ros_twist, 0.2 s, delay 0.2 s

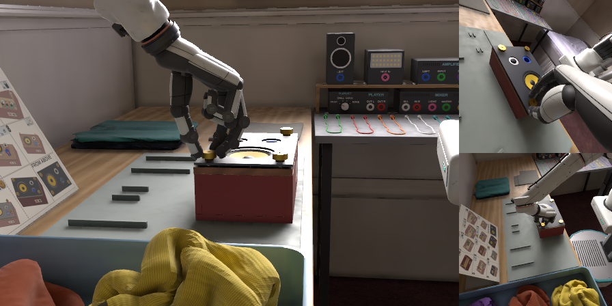R 576 108 138, 0 0 -100, -75 -66 0, 20, tips 19 47 176, 35 87 178, 8 88 178, -15 61 80, -31 59 72. Base. Camera 257 999 347, 29 -93 -23, -96 -29 -2

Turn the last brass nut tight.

twist: {linear: {x: -0.001, y: -0.001, z: 0.029}, angular: {x: 0.00, y: 0.00, z: 0.00}}
gripper: {position: 0.031}
thumb: {thumb_x: 0.003, thumb_y: -0.008, thumb_z: 0.000}
index: {index_x: -0.003, index_y: 0.006, index_z: 0.000}
middle: {middle_x: 0.000, middle_y: 0.000, middle_z: 0.000}
ring: {ring_x: 0.003, ring_y: -0.012, ring_z: 0.034}
little: {little_x: -0.004, little_y: -0.009, little_z: 0.025}
cmd_vel: {linear: {x: 0.000, y: 0.000}, angular: {z: 0.00}}
